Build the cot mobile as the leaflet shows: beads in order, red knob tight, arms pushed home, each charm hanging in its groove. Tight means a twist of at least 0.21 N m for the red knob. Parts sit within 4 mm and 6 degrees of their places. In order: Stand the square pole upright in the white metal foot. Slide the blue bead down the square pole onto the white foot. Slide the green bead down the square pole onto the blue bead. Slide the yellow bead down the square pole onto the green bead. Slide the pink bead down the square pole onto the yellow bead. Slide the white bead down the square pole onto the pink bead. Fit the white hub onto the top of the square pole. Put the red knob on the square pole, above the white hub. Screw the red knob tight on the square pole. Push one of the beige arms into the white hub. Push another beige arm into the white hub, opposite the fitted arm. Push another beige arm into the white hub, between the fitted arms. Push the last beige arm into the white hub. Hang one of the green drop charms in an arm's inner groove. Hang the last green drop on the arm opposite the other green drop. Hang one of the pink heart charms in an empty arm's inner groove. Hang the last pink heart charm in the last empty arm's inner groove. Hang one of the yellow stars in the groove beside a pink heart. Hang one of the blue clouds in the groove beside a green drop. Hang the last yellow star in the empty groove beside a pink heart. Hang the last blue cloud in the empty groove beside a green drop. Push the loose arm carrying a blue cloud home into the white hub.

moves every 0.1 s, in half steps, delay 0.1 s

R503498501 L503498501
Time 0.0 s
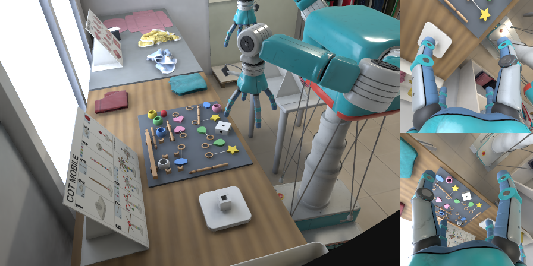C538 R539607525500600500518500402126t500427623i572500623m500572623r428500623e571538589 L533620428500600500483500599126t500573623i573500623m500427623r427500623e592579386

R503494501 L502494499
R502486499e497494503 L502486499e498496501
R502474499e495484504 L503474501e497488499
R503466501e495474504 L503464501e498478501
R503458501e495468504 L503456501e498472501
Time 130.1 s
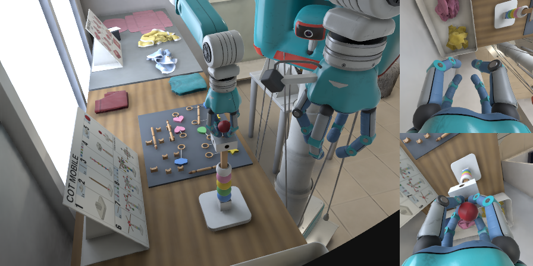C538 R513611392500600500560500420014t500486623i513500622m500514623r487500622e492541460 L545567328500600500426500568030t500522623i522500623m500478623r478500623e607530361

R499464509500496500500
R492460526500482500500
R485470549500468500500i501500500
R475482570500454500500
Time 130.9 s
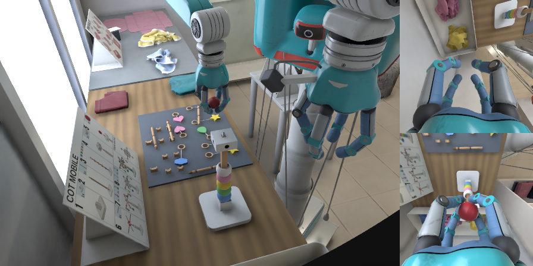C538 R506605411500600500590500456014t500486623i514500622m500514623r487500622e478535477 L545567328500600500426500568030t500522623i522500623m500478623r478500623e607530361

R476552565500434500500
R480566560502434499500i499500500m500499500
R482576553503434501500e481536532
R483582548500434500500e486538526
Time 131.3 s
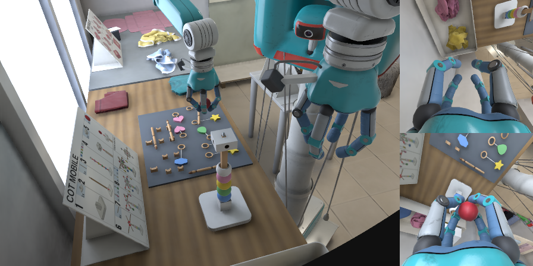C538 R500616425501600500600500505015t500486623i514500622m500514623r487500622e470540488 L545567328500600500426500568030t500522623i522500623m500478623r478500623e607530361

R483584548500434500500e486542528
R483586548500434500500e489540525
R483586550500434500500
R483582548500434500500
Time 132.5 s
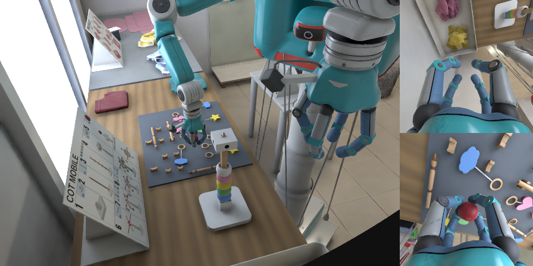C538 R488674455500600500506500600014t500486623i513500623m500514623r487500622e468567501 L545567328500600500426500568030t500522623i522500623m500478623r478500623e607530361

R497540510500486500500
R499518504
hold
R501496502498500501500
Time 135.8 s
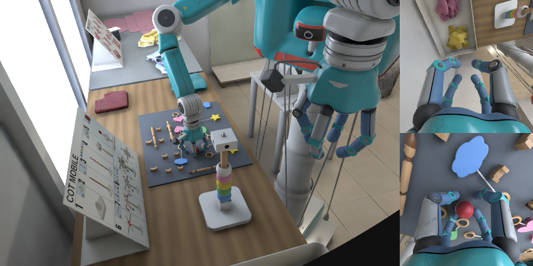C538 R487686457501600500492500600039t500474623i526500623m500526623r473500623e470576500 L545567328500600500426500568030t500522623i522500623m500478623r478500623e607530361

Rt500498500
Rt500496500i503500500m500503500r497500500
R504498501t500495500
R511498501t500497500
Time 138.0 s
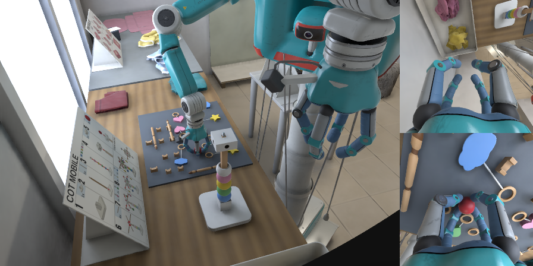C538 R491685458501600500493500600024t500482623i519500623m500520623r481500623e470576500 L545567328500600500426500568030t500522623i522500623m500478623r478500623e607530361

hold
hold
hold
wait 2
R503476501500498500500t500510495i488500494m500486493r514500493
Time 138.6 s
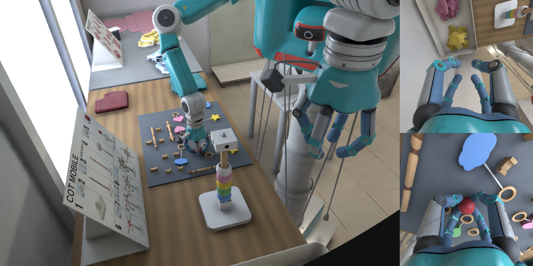C538 R491685458501600500493500600024t500482623i519500623m500520623r481500623e470576500 L545567328500600500426500568030t500522623i522500623m500478623r478500623e607530361

R502454499500496500500t500511495i486500493m500483492r516500492
R503430490498484501500i485500493e485446494
R508412480500470500500
R513406470501452502500t500511495
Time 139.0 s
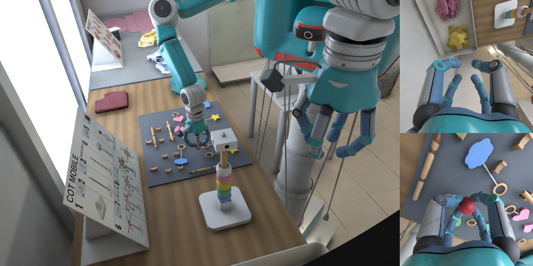C538 R491674456500600499484501599024t500482623i518500623m500519623r481500623e468569500 L545567328500600500426500568030t500522623i522500623m500478623r478500623e607530361

R516410461500438500500
R517414458502432499500
R517416458502432499500
R517416456500432500500
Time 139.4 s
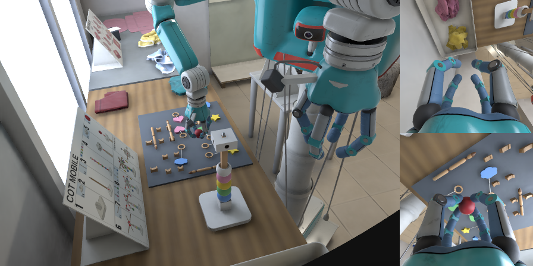C538 R494655448500600500441500581024t500482623i518500623m500519623r481500623e467554495 L545567328500600500426500568030t500522623i522500623m500478623r478500623e607530361

R517416456500432500500
R517416456500430500500e513446476
R517416456500430500500e516446478
R517416456500432500500
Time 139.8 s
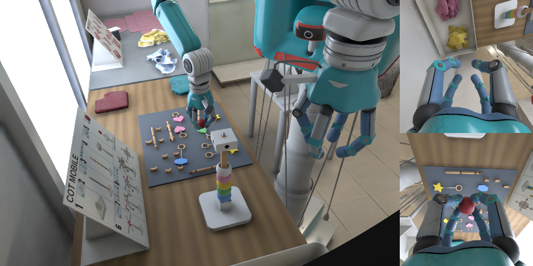C538 R497637438500600499408500540024t500482623i518500623m500519623r481500623e469541490 L545567328500600500426500568030t500522623i522500623m500478623r478500623e607530361

R517416458500432500500
R515416459500432500500
R517420456501430502500
R519426451501430502500
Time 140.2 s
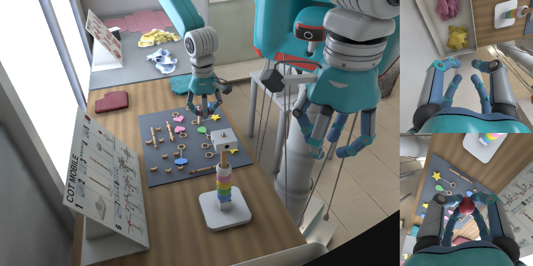C538 R501619428500600499401500489024t500482623i518500623m500519623r481500623e473531487 L545567328500600500426500568030t500522623i522500623m500478623r478500623e607530362

R522436446502430499500
R522448440502432499500
R524460435500432500500
R528472427500430500500e540506444
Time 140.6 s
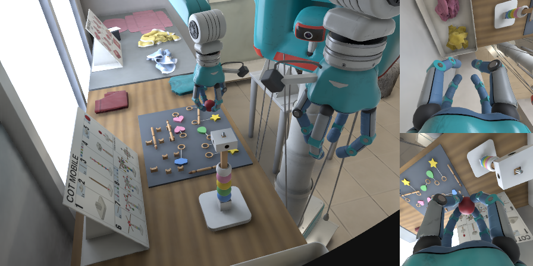C538 R505606415500600500420500440024t500482623i518500623m500519623r481500623e477528480 L545567328500600500426500568030t500522623i522500623m500478623r478500623e607530362

R528482423500432500500
R529488424498438501500
R527496436499446503500
R519498451499460503500m499483491
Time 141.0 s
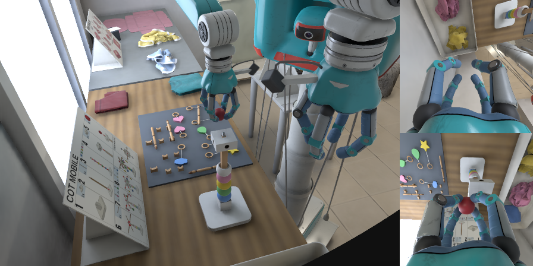C538 R511603398500600500457500410024t500482623i518500623m500519623r481500623e487532467 L545567328500600500426500568030t500522623i522500623m500478623r478500623e607530361

R512498468500474500500
R506496485500486500500
R503498497498496501500
hold
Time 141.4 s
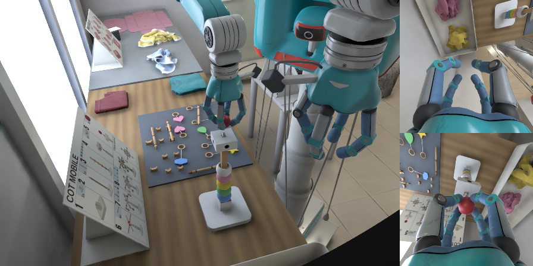C538 R513603392500600500473500404024t500482623i518500622m500519623r481500623e493535461 L545567328500600500426500568030t500522623i522500623m500478623r478500623e607530361

R501498504
hold
hold
Re496516499
Re492528501
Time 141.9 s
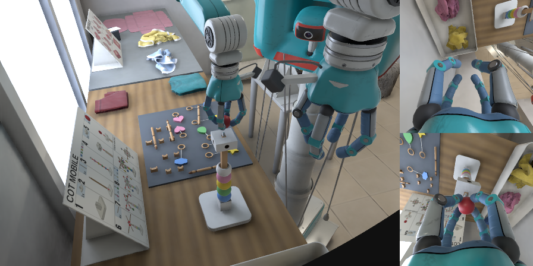C538 R513603392499600499473499404024t500482623i518500623m500519623r481500623e493535461 L545567328500600500426500568030t500522623i522500623m500478623r478500623e607530361

Re492532501
Re492530503
hold
hold
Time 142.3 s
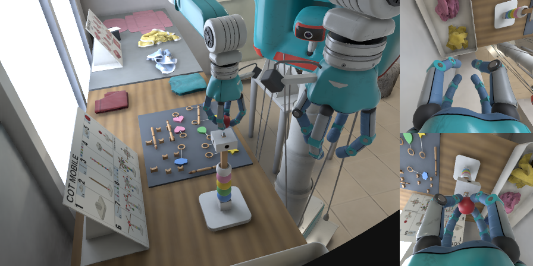C538 R513603392500600499473499404024t500482623i518500622m500519623r481500623e491541462 L545567328500600500426500568030t500522623i522500623m500478623r478500623e607530361

R501500502
R501512502502500499500
R499524503
R499526503
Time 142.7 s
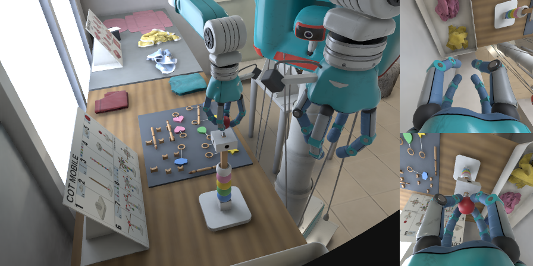C538 R513605392500600500473500404024t500482623i518500622m500519623r481500623e491542461 L545567328500600500426500568030t500522623i522500623m500478623r478500623e607530361

R499520503
R501514502
R503512501
hold
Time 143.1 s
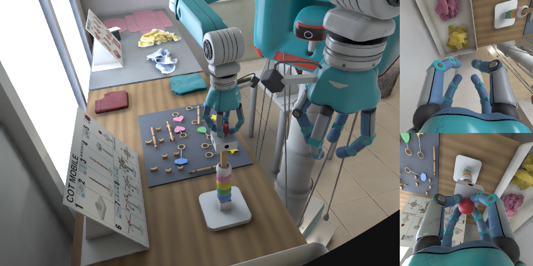C538 R513610392500600500473500404024t500482623i518500622m500519623r481500623e491545461 L545567328500600500426500568030t500522623i522500623m500478623r478500623e607530361

hold
R501500502500520500500t500512494i484499492m499482491r518499491
R501500502500544500500t500513493i483499491m499481490r519499490
R501500502500572500500i482499491m499480490r519499490
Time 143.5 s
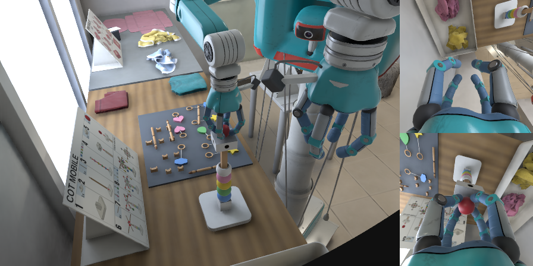C538 R513611392500600500467500405024t500482623i518500622m500519623r481500623e491546461 L545567328500600500426500568030t500522623i522500623m500478623r478500623e607530361

R501500502500596500500i483499492m499480490r519499490
R501500502500608500500
R501500502498612501500
R501500502498612501500
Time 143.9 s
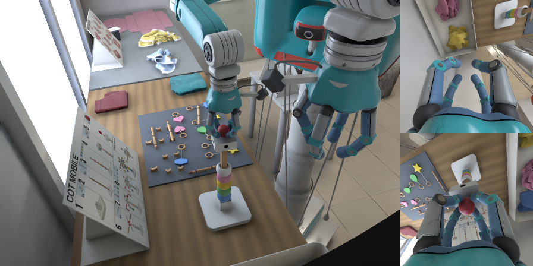C538 R513611392500600500417500445023t500482623i518500622m500519623r481500623e491545461 L545567328500600500426500568030t500522623i522500623m500478623r478500623e607530361

R501500502500612500500
R501500502500612500500t500513494i482499491m499480490r519499490
R501500502500612500500
R501500504500610500500
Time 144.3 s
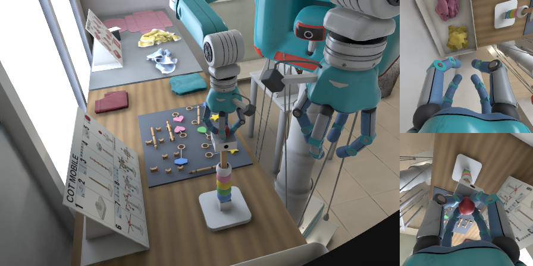C538 R513611392500600500403500525023t500482623i518500622m500519623r481500622e492544461 L545567328500600500426500568030t500522623i522500623m500478623r478500623e607530361

R501500504500610500500i483499492m499480490r519499490
R501500502500612500500i483499492m499480490r519499490e504488499
R501498502500612500500i482499492m499480490r519499490
R501498502500612500500i482499492m499480490r519499490
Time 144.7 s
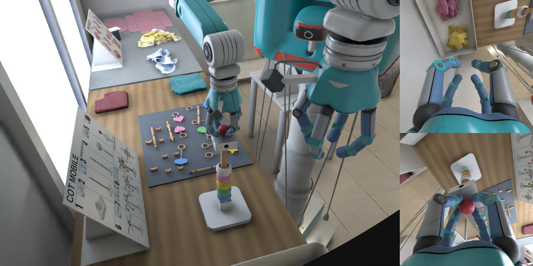C538 R513611392500600500454500589023t500482623i518500622m500519623r481500622e492542461 L545567328500600500426500568030t500522623i522500623m500478623r478500623e607530361

R501500502500610500500i482499491m499480490r519499490
R501500502500610500500i482499491m499480490r519499490
R501498502500610500500i482499491m499480490r519499490
R501498502500610500500i482499491m499480490r519499490
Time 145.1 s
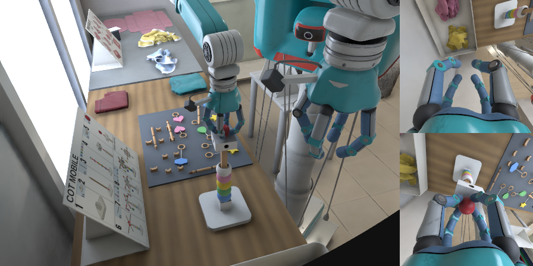C538 R513611392501600500535500594024t500482623i518500623m500519623r481500622e493540460 L545567328500600500426500568030t500522623i522500623m500478623r478500623e607530362

R503498501500610500500i482499491m499480490r519499490
R503498501501610502500i482499491m499480490r519499490
R501498504500610500500i482499491m499480490r519499490
R501498502500610500500i482499491m499480490r519499490
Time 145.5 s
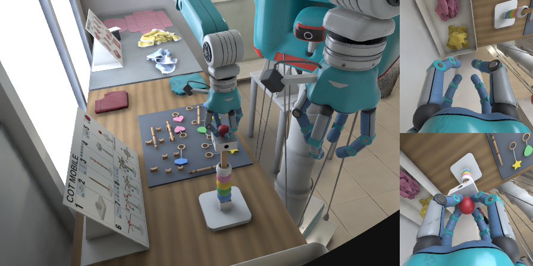C538 R513611392500600500593500537024t500482623i518500623m500519623r481500622e493538460 L545567328500600500426500568030t500522623i522500623m500478623r478500623e607530362

R501498502500610500500i482499491m499480490r519499490
R503498501500610500500i482499491m499480490r519499490
R503498501500606500500i482499491m499480490r519499490
R503498501498584501500i482499491m499480490r519499490
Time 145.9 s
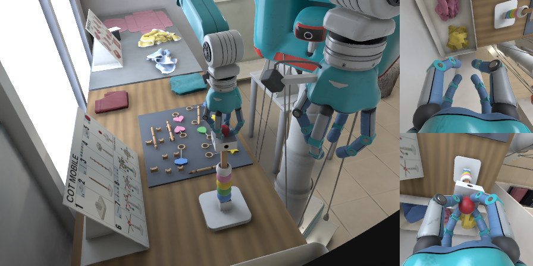C538 R513611392500600500590500456024t500482623i518500623m500519623r481500622e494536460 L545567328500600500426500568030t500522623i522500623m500478623r478500623e607530362

R501498502500556500500i482498491m499480490r519499490
R501498502500528500500i482498491m499480490r519498490
Ri482498491m499480490r519498490
R501498502500502500500i482498491m499480490r519498490
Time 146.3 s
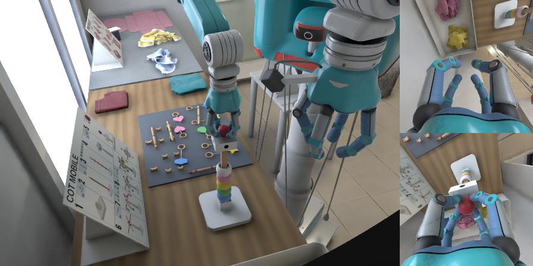C538 R513611392500600500561500421024t500482623i518500623m500519623r481500622e495534459 L545567328500600500426500568030t500522623i522500623m500478623r478500623e607530362

Ri482498491m499480490r519498490
Rt500510495i486499493m499485493r515499493
R503498501t500503499i495500498m500495498r505500498
Rt500499500i501500500m500501500r499500500
Rt500498500i502500500m500502500r498500500
Rt500497500i503500500m500503500r497500500
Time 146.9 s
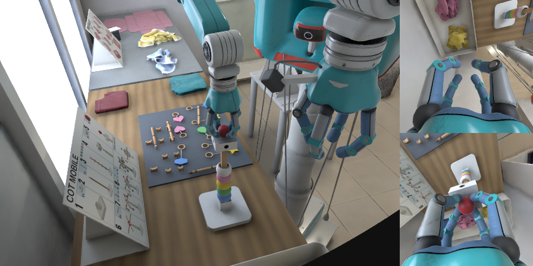C538 R513611392500600500561500420027t500481623i520500623m500521623r480500623e495534459 L545567328500600500426500568030t500522623i522500623m500478623r478500623e607530362

Rt500496500i504500500m500504500r496500500
Rt500494500i506500500m500506500r494500500
Rm500504500r496500500
Rr497500500
hold
